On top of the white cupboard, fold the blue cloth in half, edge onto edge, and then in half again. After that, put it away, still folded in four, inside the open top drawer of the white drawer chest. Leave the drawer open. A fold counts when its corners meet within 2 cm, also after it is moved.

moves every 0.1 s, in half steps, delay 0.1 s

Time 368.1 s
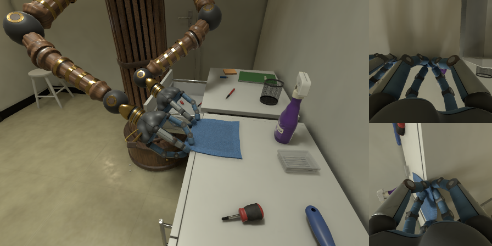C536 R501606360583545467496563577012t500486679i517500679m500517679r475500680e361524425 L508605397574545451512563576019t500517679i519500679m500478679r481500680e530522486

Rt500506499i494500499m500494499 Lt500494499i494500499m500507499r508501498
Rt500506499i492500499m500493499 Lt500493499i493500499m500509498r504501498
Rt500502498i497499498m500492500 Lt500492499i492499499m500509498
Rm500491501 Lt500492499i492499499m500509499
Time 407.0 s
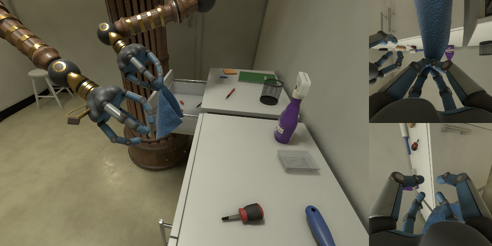C536 R469583354580550468493561579057t500461679i538500679m500538679r462500679e338491426 L476564401567551446515561577001t500508680i509499682m499488680r488494678e521503477

R518504471502500504500r492500500 L517400485505514507500e545438497
R516504470502502504500 L526404480503514505500e549444503
R515502474501502506500 L537412473503514505500e557446509
R512502479501500506500 L549426460503516505500e559450513
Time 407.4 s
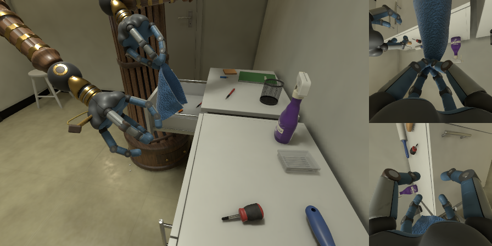C536 R473585347578553469491560580078t500451679i548500679m500548679r452500679e347487420 L480543396559556442521559578000t500508680i509499682m499488680r488495678e532489476

R512502481 L561440451505516504500e564454520
R510502485500500503500 L572462444503516502500e561468523
R507500491e530488485 L577478441502516501500e557484525
R502498494 L578490439502516501500e550494524
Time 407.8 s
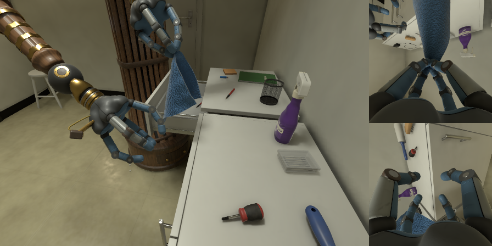C536 R475586343577556469489559580078t500451679i549500679m500549679r452500679e353484416 L494533384550559437529557577000t500508680i509499682m499488680r488495678e546479480

L578496439500514503500e545496523
L577498441500514503500e541498522
L577500441502516501500e538502523
L580498441500516503500e532504520
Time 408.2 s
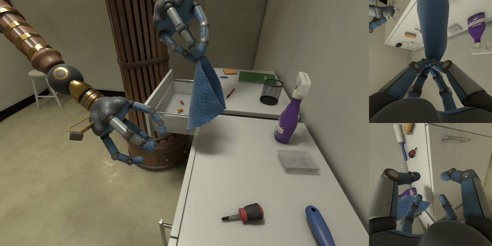C536 R475586342577556469489559580078t500451679i549500679m500549679r452500679e355483415 L510532369543561433537556574000t500508680i509499682m499488680r488495678e557477485

L581500439500514503500e524504514
L580500441502514501500e515506510
L577502441502514501500e511512509
L573496443500514503500e505504504
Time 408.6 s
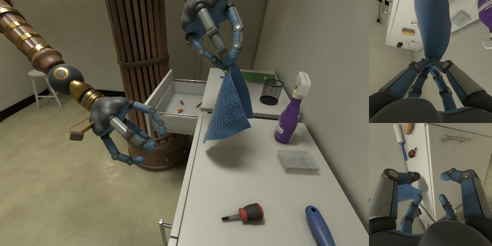C536 R475586342577556469489559580078t500451679i549500679m500549679r452500679e355483415 L527532355535563430544555571000t500508680i509499682m499488680r488495678e563477489

L568500449500512503500e497508498
L560500456500512503500e492512494
L553500462500510500500e488510493
L544498471500508500500e485510490
